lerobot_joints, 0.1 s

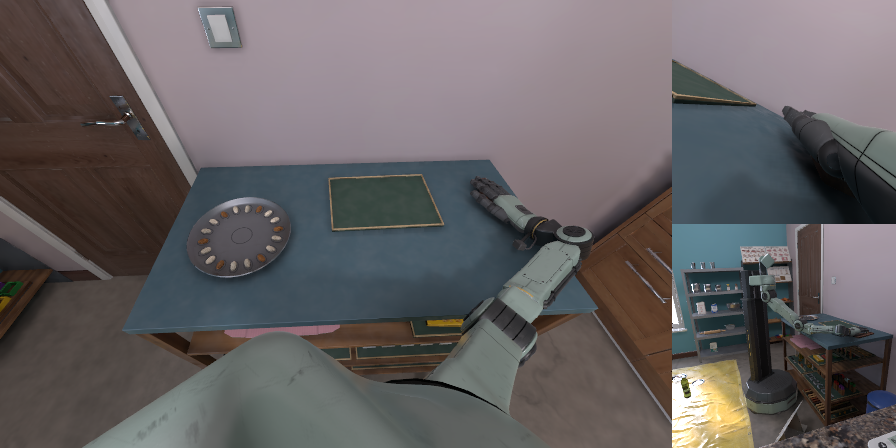R joints -2 49 47 65 -75 -65, 791 248 780, 2 53 -85, 40 77 49, 35, tips 69 124 89, 35 172 116, 5 184 122, -22 174 116. Torso joints 436. Base. Camera 74 63 1412, 37 53 -76, 82 -58 0
{"j1.pos": -2.2, "j2.pos": 49.1, "j3.pos": 46.7, "j4.pos": 64.8, "j5.pos": -75.5, "j6.pos": -65.1, "grip.pos": 30, "thumb_x.pos": 69.0, "thumb_y.pos": 123.8, "thumb_z.pos": 89.2, "index_x.pos": 34.5, "index_y.pos": 171.6, "index_z.pos": 116.0, "middle_x.pos": 5.4, "middle_y.pos": 184.2, "middle_z.pos": 121.6, "ring_x.pos": -22.2, "ring_y.pos": 174.4, "ring_z.pos": 115.7, "t1.pos": 436.1, "forward.pos": 0.0, "left.pos": 0.0, "turn_left.pos": 0.0}

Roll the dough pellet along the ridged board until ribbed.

{"j1.pos": -0.9, "j2.pos": 47.9, "j3.pos": 49.4, "j4.pos": 64.7, "j5.pos": -77.3, "j6.pos": -63.9, "grip.pos": 31, "thumb_x.pos": 68.8, "thumb_y.pos": 123.8, "thumb_z.pos": 89.2, "index_x.pos": 34.6, "index_y.pos": 171.9, "index_z.pos": 115.7, "middle_x.pos": 5.4, "middle_y.pos": 184.2, "middle_z.pos": 121.7, "ring_x.pos": -22.5, "ring_y.pos": 173.4, "ring_z.pos": 116.8, "t1.pos": 436.0, "forward.pos": 0.0, "left.pos": -0.1, "turn_left.pos": 0.0}
